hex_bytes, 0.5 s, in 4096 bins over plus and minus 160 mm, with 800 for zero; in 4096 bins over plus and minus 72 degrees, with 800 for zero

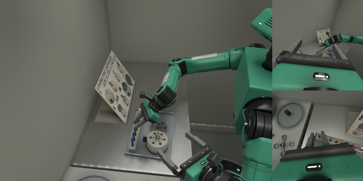R -20 786 710, -68 71 -17, -25 0 97, 25. L 109 560 418, -58 7 81, 82 3 58, 110. Base. Camera 1777, -2 63 78, 100 2 0

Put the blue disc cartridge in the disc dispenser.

6A87F6A167FB802800C63800800800800800800000800800800
